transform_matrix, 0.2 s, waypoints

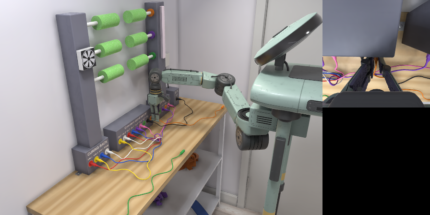R 778 -144 62, 2 0 -100, 2 -100 0, 11. Base. Camera 25 1091 753, 46 -79 -40, -87 -49 -3
matrix: 1.000 0.016 0.020 0.778 0.016 -1.000 0.000 -0.144 0.020 0.000 -1.000 0.062; gripper: 0.011
base: 0.000 0.000 0.000

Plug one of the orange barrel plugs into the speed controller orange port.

matrix: 0.999 0.015 0.029 0.784 0.015 -1.000 -0.002 -0.144 0.029 0.003 -1.000 0.062; gripper: 0.000
